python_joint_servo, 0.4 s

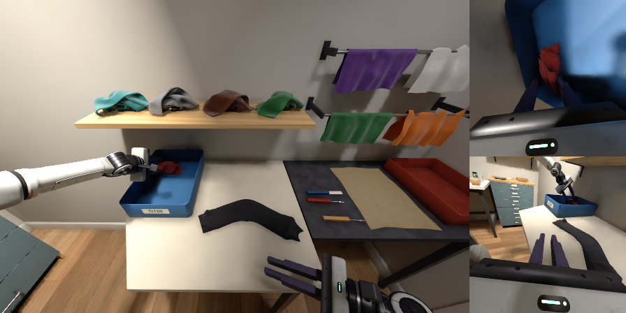R joints -26 64 -24 129 125 -16 86, 306 -97 88, 41 86 -31, 90 -43 0, 17. L joints 82 45 -110 65 -124 23 -40, 732 372 76, 74 -1 -67, -67 1 -74, 50. Torso joints 393. Base. Head 0 38. Camera 156 0 575, 79 0 -61, 0 -100 0
right.servo_j([-0.455, 1.112, -0.412, 2.244, 2.182, -0.283, 1.501])
right.gripper.move(0.017)
left.servo_j([1.426, 0.785, -1.915, 1.136, -2.156, 0.400, -0.696])
left.gripper.move(0.050)
torso.move(0.393)
base.move(0.000, 0.000, 0.000)
head.move(-0.002, 0.659)

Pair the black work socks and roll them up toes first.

right.servo_j([-0.454, 1.113, -0.413, 2.244, 2.181, -0.281, 1.502])
left.servo_j([1.457, 0.861, -1.897, 1.263, -2.213, 0.457, -0.653])
